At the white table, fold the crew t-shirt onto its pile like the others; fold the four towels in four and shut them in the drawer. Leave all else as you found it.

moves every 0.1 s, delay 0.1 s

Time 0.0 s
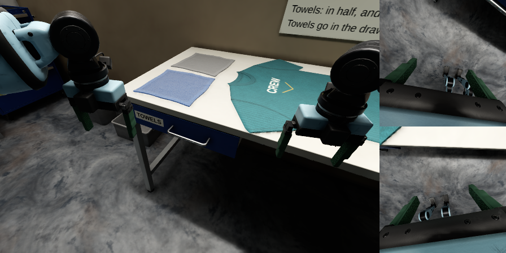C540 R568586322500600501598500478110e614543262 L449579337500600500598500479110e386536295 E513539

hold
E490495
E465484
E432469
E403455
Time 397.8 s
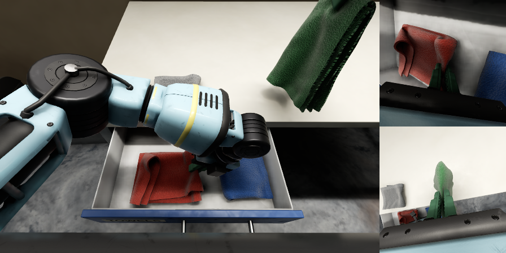C557 R569543344500593537600500501008e619521273 L501630298450587500587550500009e457556297 E500556

L502506500500500498500
L502506500500500497510
L502503500
L502501500500500499500
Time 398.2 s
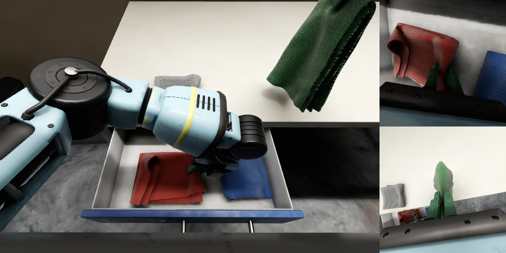C557 R569543344500593537600500501008e619521273 L502633298453588500588547500019e456557297 E500556

L502499500500500498500
L501499500500500498511
L500498500
L500498500500500499505
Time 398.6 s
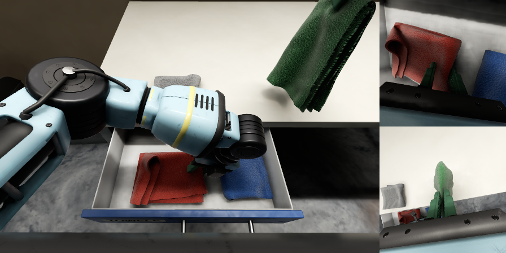C557 R569543344500593537600500501008e619521273 L502632298455589500589545500030e455557297 E500556

L500496500500500496500
L500493500500500494505
L499490499500500492500e483490504
L499488498500500489505
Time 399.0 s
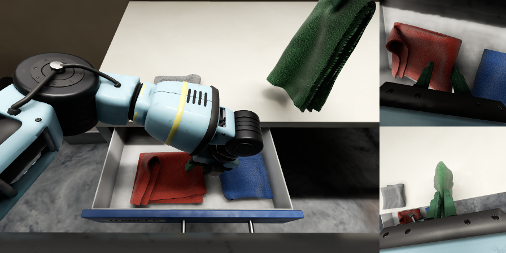C557 R569543344500593537600500501008e619521273 L502630298461592500592539500040e452556298 E500556

L499487498500500488500
L499487498499500489505
L499488498499500490500
L500491499500500492500
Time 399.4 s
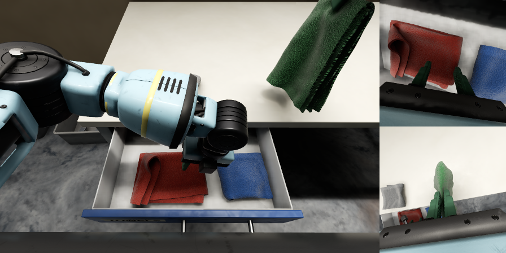C557 R569543344500593537600500501008e619521274 L502625297477597500597523500050e442553300 E500556

L500495499500500496500
hold
hold
L502505500500500499500
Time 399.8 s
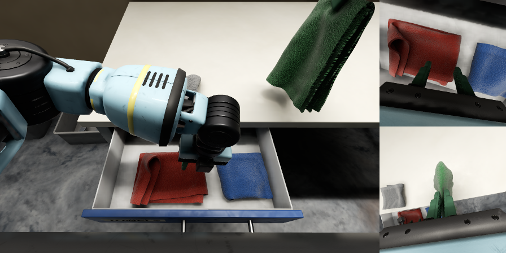C557 R569543344500593537600500501008e619521274 L502623297482598500598518500050e437552300 E500556

L504509500
L505513500500500498500
L506515500500500498500
L505515500500500498500
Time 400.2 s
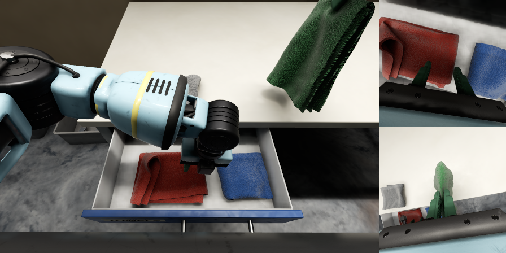C557 R569543344500593537600500501008e619521274 L504627297485599500599515500050e437554300 E500556

L504514500
L502512500e503505499
L501511500e503502500
L500510500
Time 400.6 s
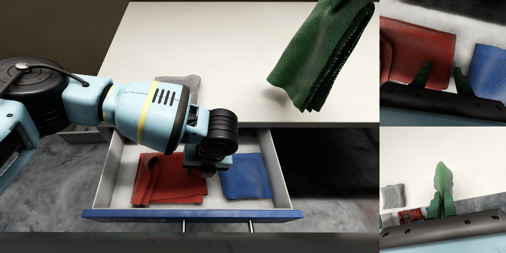C557 R569543344500593537600500501008e619521274 L505633297486599500599514500050e439558299 E500556

L500509500
L500507500
L500505500
L500503500
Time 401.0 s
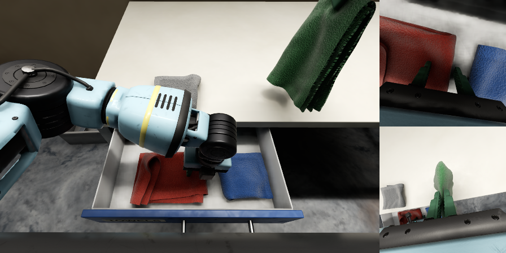C557 R569543344500593537600500501008e619521274 L505636297486599500599514500050e440559299 E500556

hold
hold
L501501500500500500494
L502501500500500500487
L502501500
